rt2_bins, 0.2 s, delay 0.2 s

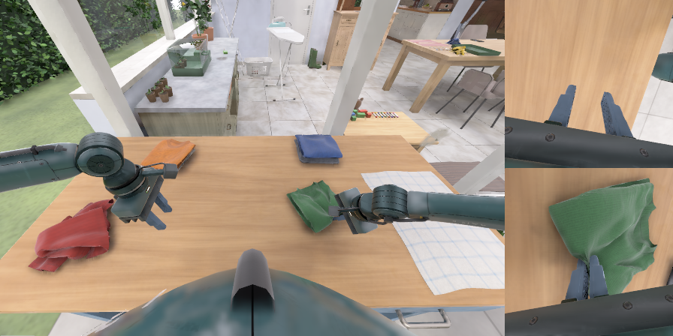R 423 -260 859, 40 15 -91, 84 33 42, 5. L 355 223 964, 0 -18 -98, -100 -1 0, 38. Base. Head 0 45. Camera 111 0 1377, 71 0 -70, 0 -100 0

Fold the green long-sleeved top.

0 112 128 126 128 128 99 248 128 128 128 128 128 128 168 128 128 128 128 128
